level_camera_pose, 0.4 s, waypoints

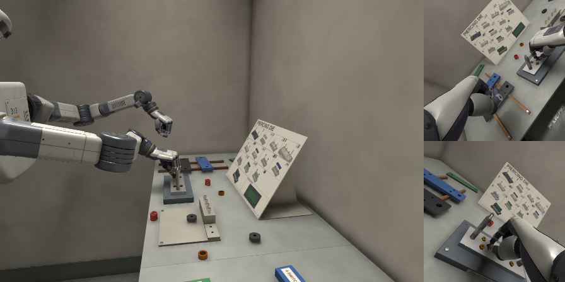R -151 370 1031, 29 95 7, 95 -30 13, 0, tips 16 40 125, 17 56 126, 7 45 64, -10 42 57, -21 42 52. L -232 265 1250, 0 100 0, -98 0 18, 0, tips 35 -65 102, 21 -42 64, 6 -41 64, -10 -38 59, -22 -38 55. Base. Camera 1209, 0 22 98, 100 0 0
R462593508529595507595470513000t500500500i500500500m500500500r500500500l500500500 L442566562500600500402500518000t500500500i500500500m500500500r500500500l500500500 B500500500

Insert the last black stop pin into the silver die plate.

R463593508517598490597484517000t501509497i501491497r500499501 Lt499499501l501500502
